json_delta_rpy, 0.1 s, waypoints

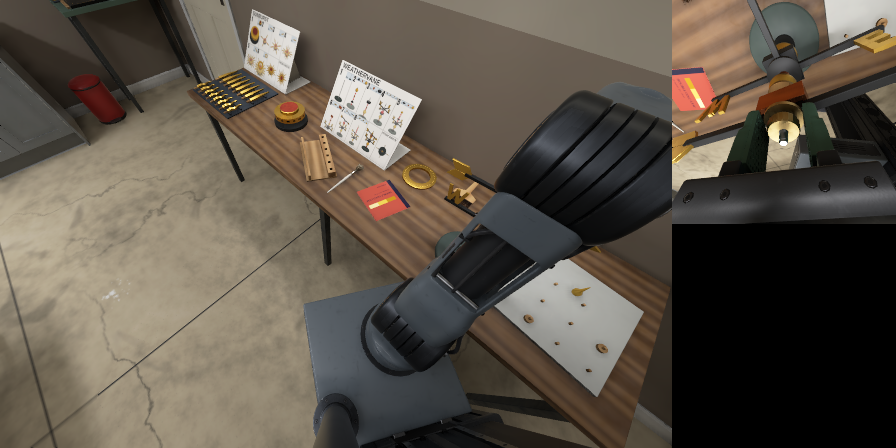R 263 -362 339, 0 0 -100, -95 -31 0, 36. Base. Camera 7 151 786, 52 -12 -84, -22 -98 0

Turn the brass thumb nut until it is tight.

{"arm": {"position": {"x": 0.3, "y": -0.1, "z": 0.2}, "rotation": {"roll": 0.0, "pitch": 0.1, "yaw": -0.2}, "grip": 0.00}, "base": {"forward": -0.1, "left": 0.0, "turn_left": 0.0}}
